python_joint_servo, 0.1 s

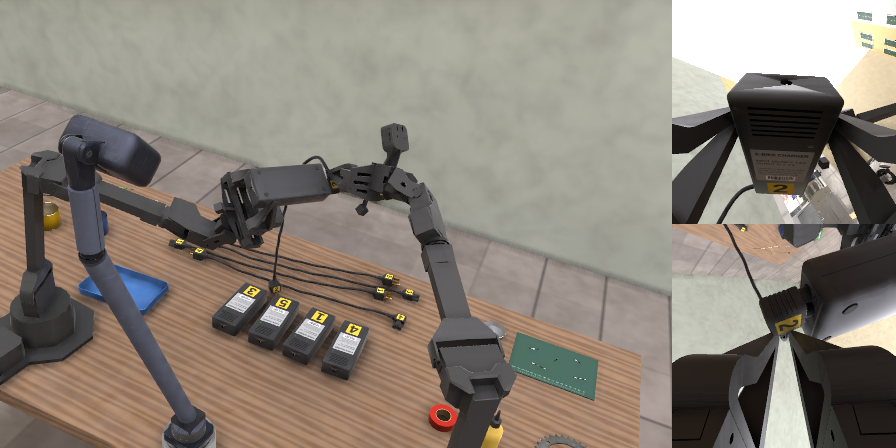R joints 41 -2 74 52 46 -27, 364 -58 478, 24 95 -21, -88 30 38, 9. L joints 63 7 102 164 75 -37, 238 8 478, 2 -61 79, -45 -71 -54, 65. Camera -580 -531 1072, 75 36 -56, 50 -86 10
right.servo_j([0.707, -0.030, 1.292, 0.906, 0.803, -0.480])
right.gripper.move(0.009)
left.servo_j([1.092, 0.126, 1.788, 2.860, 1.314, -0.639])
left.gripper.move(0.065)

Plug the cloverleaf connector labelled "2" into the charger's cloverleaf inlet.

right.servo_j([0.708, -0.030, 1.292, 0.923, 0.808, -0.497])
right.gripper.move(0.024)
left.servo_j([1.092, 0.126, 1.788, 2.863, 1.314, -0.638])
left.gripper.move(0.059)
